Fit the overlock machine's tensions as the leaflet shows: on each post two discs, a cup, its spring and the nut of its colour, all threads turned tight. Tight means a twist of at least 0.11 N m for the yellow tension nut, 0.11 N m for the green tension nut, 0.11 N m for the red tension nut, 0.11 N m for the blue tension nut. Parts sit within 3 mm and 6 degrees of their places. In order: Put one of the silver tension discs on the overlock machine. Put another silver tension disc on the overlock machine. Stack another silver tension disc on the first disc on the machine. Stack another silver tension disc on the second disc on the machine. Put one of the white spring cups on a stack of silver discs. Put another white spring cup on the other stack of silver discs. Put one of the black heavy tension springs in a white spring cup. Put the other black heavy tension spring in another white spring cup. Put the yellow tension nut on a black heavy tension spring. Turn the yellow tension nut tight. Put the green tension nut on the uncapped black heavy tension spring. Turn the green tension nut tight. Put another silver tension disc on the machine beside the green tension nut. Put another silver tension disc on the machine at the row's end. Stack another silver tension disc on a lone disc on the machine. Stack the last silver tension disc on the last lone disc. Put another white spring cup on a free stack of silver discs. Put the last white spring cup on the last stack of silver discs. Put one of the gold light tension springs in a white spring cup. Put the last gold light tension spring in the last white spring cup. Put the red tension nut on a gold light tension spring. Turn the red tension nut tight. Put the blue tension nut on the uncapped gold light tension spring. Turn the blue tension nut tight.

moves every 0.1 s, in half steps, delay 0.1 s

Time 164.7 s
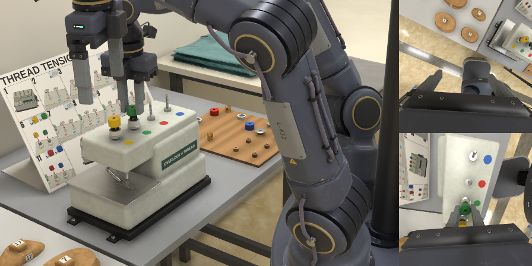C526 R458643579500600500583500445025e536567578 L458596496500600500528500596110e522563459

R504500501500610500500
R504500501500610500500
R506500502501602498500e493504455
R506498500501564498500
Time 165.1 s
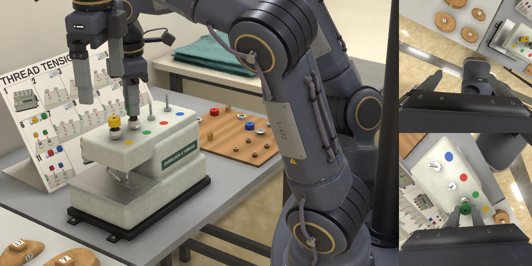C526 R458643579499600500520500402025e535567571 L458596496500600500528500596110e522563459

R506498500500526500500
hold
hold
R502498501500500500500
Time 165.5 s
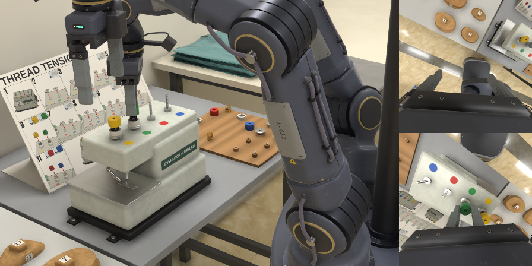C526 R458643579499600500500500400025e535567569 L458596496500600500528500596110e522563459

hold
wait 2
R504498501500498500510
R504498501500500500508
R504498501500500500500
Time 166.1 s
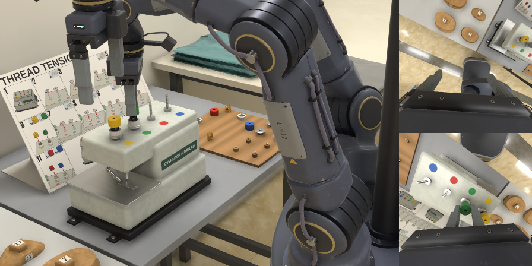C526 R458643579499600500500500400034e535568569 L458596496500600500528500596110e522563460

hold
R503500499500498500500
R503500499500486500500
R503500499501470498500
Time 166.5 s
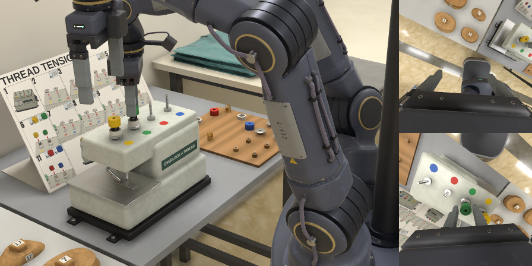C526 R459643579499600500501500400033e535567569 L458596496500600500528500596110e522563460

R502498501501440498500
R502498501500410500500
R504498501500394500500
R504500501500388500500
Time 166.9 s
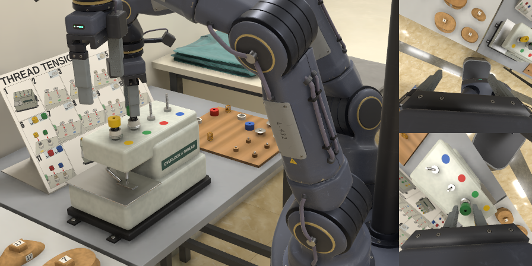C526 R459643579500600500557500418033e536567574 L458596496500600500528500596110e522563459

R502498501500386500500
R502498501500388500500
R503498499500390500500
R503500499500388500500
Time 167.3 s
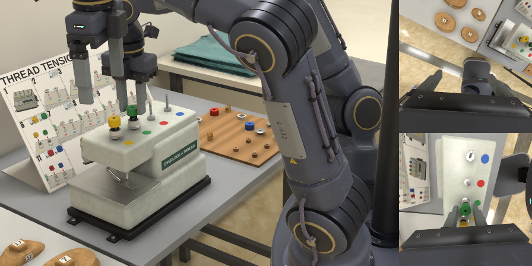C526 R459643579500600500599500485033e536568580 L458596496500600500528500596110e522563459

R502500501500388500500
R502498501500388500500
R502498501500388500500
R503498499500390500500
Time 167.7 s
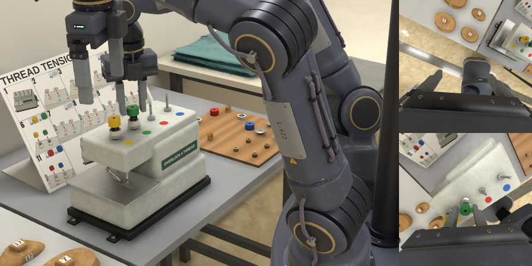C526 R459643579500600500585500553033e536568586 L458596496500600500528500596110e522563459

R502498501500390500500
R502498501500390500500
R502500501502386501500
R503500499502390501500
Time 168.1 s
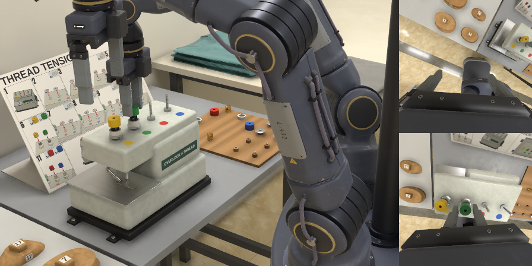C526 R459643579500600500510500600033e535570590 L458596496500600500528500596110e522563459

R503498499500390500500
R502498501500390500500
R502498501500390500500
R502500501500388500500
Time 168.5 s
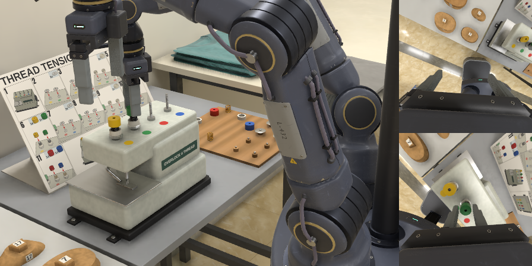C526 R459643579500600500436500576033e535571595 L458596496500600500528500596110e522563459

R502500501500388500500
R502498501500390500500
R503498499502390501500
R502498501502388501500
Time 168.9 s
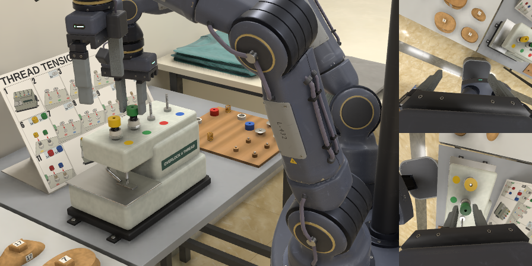C526 R459643579501600500401501517033e534573599 L458596496500600500528500596110e522563459

R503500499500386500500
R502500501500388500500
R502500501500390500500
R502498501500392500500
